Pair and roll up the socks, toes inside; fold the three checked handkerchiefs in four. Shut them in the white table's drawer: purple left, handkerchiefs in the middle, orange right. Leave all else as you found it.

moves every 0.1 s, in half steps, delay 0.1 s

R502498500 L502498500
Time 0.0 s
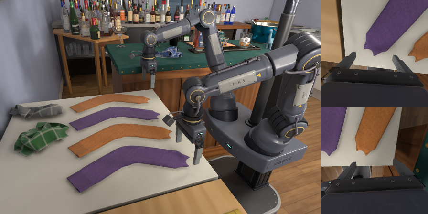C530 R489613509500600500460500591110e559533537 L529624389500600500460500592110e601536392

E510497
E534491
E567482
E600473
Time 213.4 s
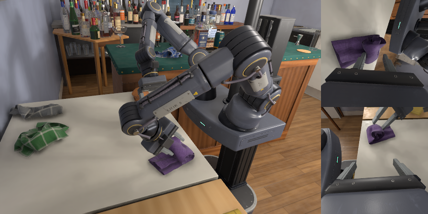C530 R504607434529574440410500456110e491528539 L519616388555574538562433541050e552527370

L499472497483500526505
L502478501483500526500
L503484503482500528503
L507488504482498528500
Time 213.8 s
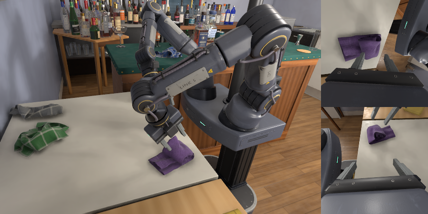C530 R504607434529574440410500456110e491528539 L519612388540588527573452549061e563517375

L509490505483496526503
L510492508481498525500
L512494508481498525503
L512496508482498528500
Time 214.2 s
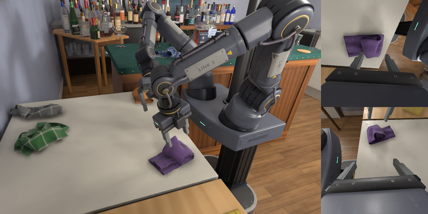C530 R504607434529574440410500456110e491528539 L520610389521597514579474555067e575508380

L511498506482498528500
L511500506481498525500
L511504506481496525503
L509510505481496525500
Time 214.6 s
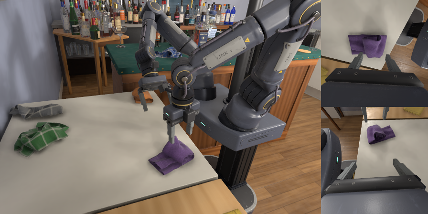C530 R504607434529574440410500456110e491528539 L523610390501600501581498558070e585503386

L509512505481498525500
L507512504485500520500
L505508504491500514500
hold
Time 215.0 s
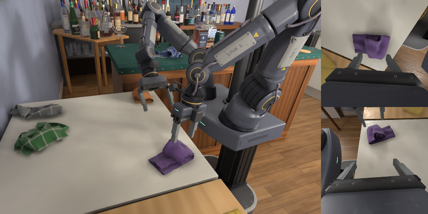C530 R504607434529574440410500456110e491528539 L524612391486599490579517559070e589501389

L502500501
hold
hold
L507508504497500503503
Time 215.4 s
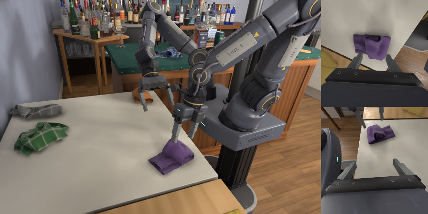C530 R504607434529574440410500456110e491528539 L524613391483598488579520558070e589501389

L513518506496500505509
L518528510493502508500
L519534513492502510512
L515534511495502509500
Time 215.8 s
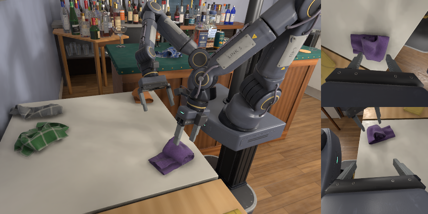C530 R504607434529574440410500456110e491528539 L527619393478596484578528557070e587501389

L509530505496502507511
L504526501
L501522503499500502509
L498518499
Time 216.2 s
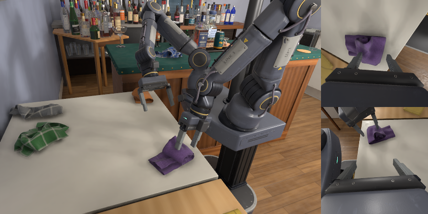C530 R504607434529574440410500456110e491528539 L528625394475595482577531555078e581502389

L497518497
L495512496
L495506496
L497502497
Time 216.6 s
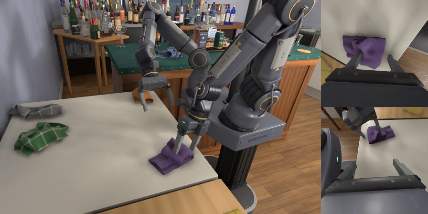C530 R504607434529574440410500456110e491528539 L526628393474595482577531556079e577504388

hold
hold
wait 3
L499500497500500500488
L495502496500500500477
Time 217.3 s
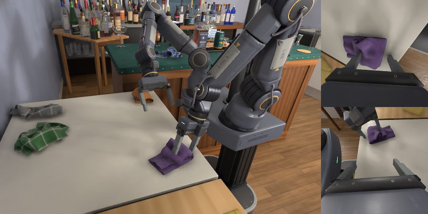C530 R504607434529574440410500456110e491528539 L526628393474595482577531555078e576504388

L495502496
L495502496500500500466
L493502496
L493502496500500500466
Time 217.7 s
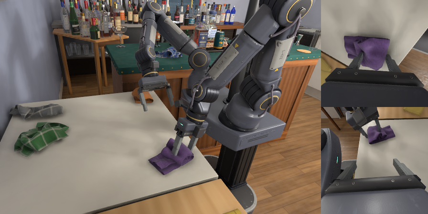C530 R504607434529574440410500456110e491528539 L525628392475595482577531555060e575504387

L495502496
L495502496500500500490
L493502496500500500490
L493502496500500500490
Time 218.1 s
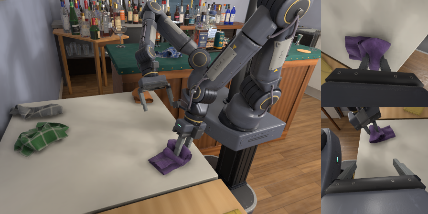C530 R504607434529574440410500456110e491528539 L523629391475595482577531555024e573505387

L495502496500500500490
L496504494500500500490
L494504494500500500492
L493504496500500500493
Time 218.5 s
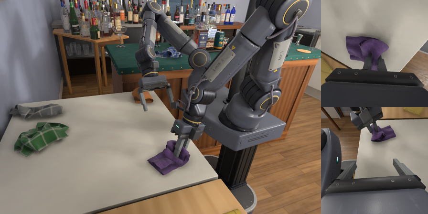C530 R504607434529574440410500456110e491528539 L521629390475595482577531555014e573506386

L497504497500500500493
L499504497500500500493
hold
L500504500
hold
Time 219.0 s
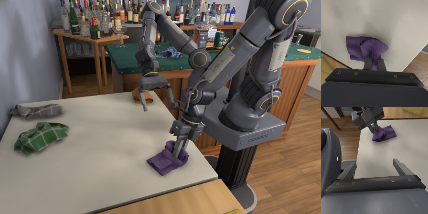C530 R504607434529574440410500456110e491528539 L521629389475595482577531556013e572506386

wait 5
R503500497500502500500 L509502492501502496500
R507500492 L515500486504506493500
R513498487500502500500 L526496479508510488500
R513498485500504500500 L534492475510514484500
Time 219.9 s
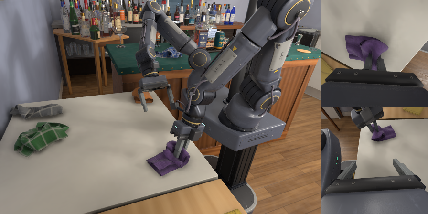C530 R505608433529574439410500457110e491528538 L522629388478596485580527554013e576506384

R516498484 L539488479510516482500
R516498484500504500500 L539486486511518480500
R515498486500504500500 L541484491512518477500
R517498487500504500500 L542480495511518472500
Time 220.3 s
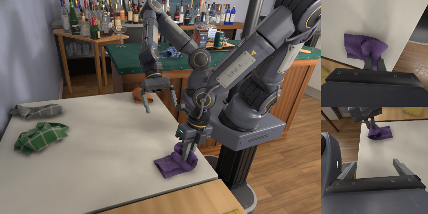C530 R508607430527574439408500460110e492525534 L530626383490599495588512545012e584506381

R516500489500504500500 L544478500511518472500
R516500491 L543478504511516474500
R513498494499502502500 L534482507509512480500
R508498496 L523488508506510487500
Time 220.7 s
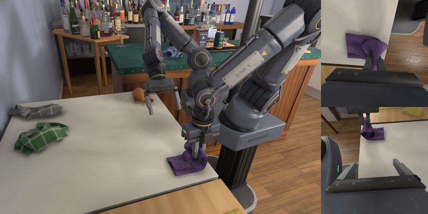C530 R511607427526574438408500462110e493523530 L539622383508600503593491535012e587506380

R505500497500502500500
R504500499 L506496502501502496500
L502498501
hold
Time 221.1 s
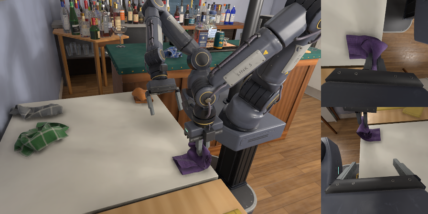C530 R512607426525574438407500463110e493522529 L541621384513599505594486532012e587506380

hold
hold
hold
L500496500502502494500
L496494501504502487500
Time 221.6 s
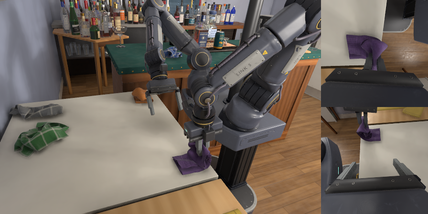C530 R512607426525574438407500463110e493522529 L541621384514599505594485532012e587506380

L490492499507500479500
L488492498508500475500
L486492497509502473500
L484494497509502473500
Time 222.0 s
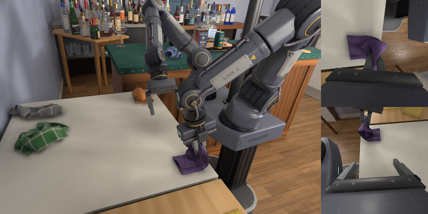C530 R512607426525574438407500463110e493522529 L538619383530595511590468530012e578510375

L485498495509500473500
L482500496509500473500
L480502496509500473500
L481502494509500473500
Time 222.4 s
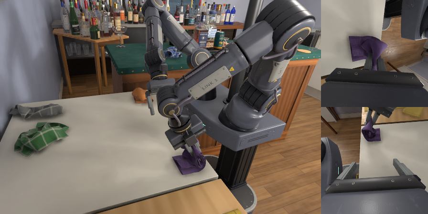C530 R512607426525574438407500463110e493522529 L534619382548586517582449527012e566518371

L481502494509500473500
L480504496509500473500
L482508496508500475500
L484512497508502477500
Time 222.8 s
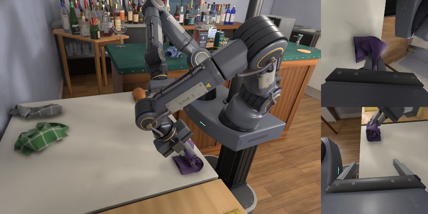C530 R512607426525574438407500463110e493522529 L529620380563574522570433524012e554528369

L484516497507502479500
L486518497507500479500
L489514496506500483500
L494510498503500491500
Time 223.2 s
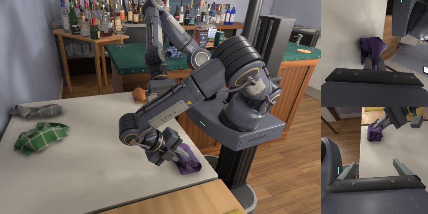C530 R512607426525574438407500463110e493522529 L526624379573563525560422520012e545538368

hold
L501500503501500498500
hold
hold
hold
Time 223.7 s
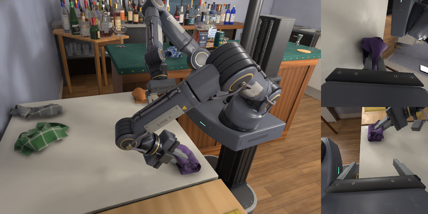C530 R512607426525574438407500463110e493522529 L525625380574562525559421519012e543540368

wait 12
L502494501501500498513
L504490501500500500523
L504488501
L504488501500500500522
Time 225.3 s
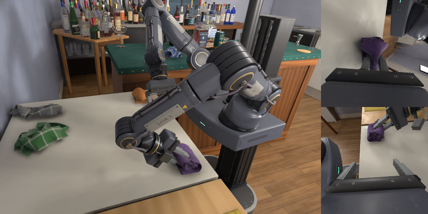C530 R512607426525574438407500463110e493522529 L526624380574562525559422519029e544539368

L504488501
L506488502500500500510
L506488502
L504488501
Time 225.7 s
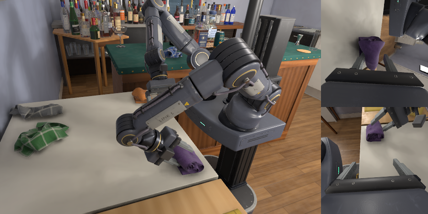C530 R512607426525574438407500463110e493522529 L527621380574562525559421519054e545537368

hold
hold
hold
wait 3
L496494499499500502500
